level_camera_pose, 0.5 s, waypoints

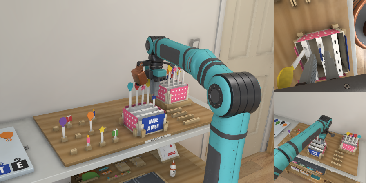R 96 477 1274, 0 100 0, 54 0 -84, 18. Base. Camera 654, 1 35 94, 100 -4 0
R524619568500600500554500416018 B500500500

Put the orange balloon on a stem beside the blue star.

R519599576500600500554500416035
